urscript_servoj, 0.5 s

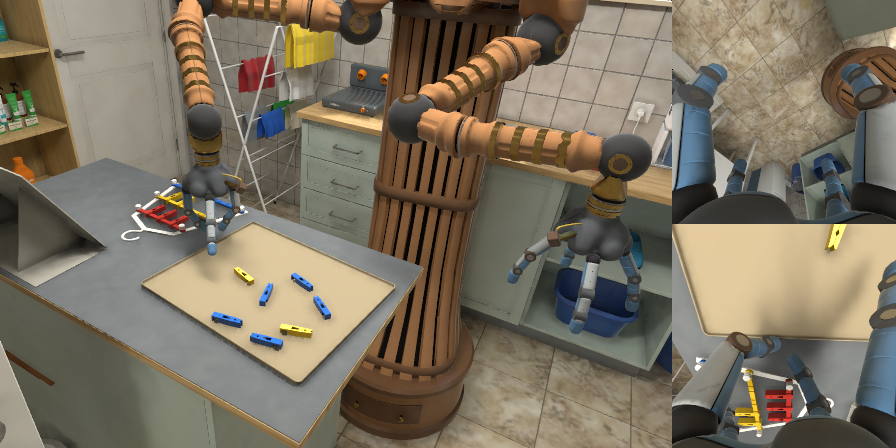R joints 74 97 -123 114 83 -57 99, 529 -474 62, -1 0 -100, 51 -86 0, 20, tips 0 -20 179, 146 0 158, 0 20 179, -145 0 158. L joints -41 71 92 116 -72 -97 16, 580 377 150, 0 0 -100, 0 -100 0, 195, tips 0 110 179, 110 0 179, 0 -110 179, -110 0 179. Torso joints 456. Base. Camera 1440 141 704, -83 -25 -50, -32 94 6
servoj([1.2874, 1.7010, -2.1517, 1.9882, 1.4476, -0.9929, 1.7304]) # right
rq_move(228) # right
set_thumb([0.000, -0.020, 0.179]) # right
set_index([0.146, 0.000, 0.158]) # right
set_middle([0.000, 0.020, 0.179]) # right
set_ring([-0.145, 0.000, 0.158]) # right
servoj([-0.7179, 1.2438, 1.6026, 2.0278, -1.2599, -1.6864, 0.2739]) # left
rq_move(0) # left
set_thumb([0.000, 0.110, 0.179]) # left
set_index([0.110, 0.000, 0.179]) # left
set_middle([0.000, -0.110, 0.179]) # left
set_ring([-0.110, 0.000, 0.179]) # left
set_torso([0.456])
set_base([0.000, 0.000, 0.0000])

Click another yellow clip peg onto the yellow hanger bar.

servoj([1.0213, 1.6554, -2.1036, 1.8847, 1.4810, -1.0349, 1.4764]) # right
rq_move(229) # right
set_index([0.145, 0.000, 0.158]) # right
set_ring([-0.147, 0.000, 0.157]) # right
servoj([-0.7199, 1.2433, 1.6036, 2.0303, -1.2589, -1.6866, 0.2732]) # left
set_base([0.000, 0.000, 0.0001])
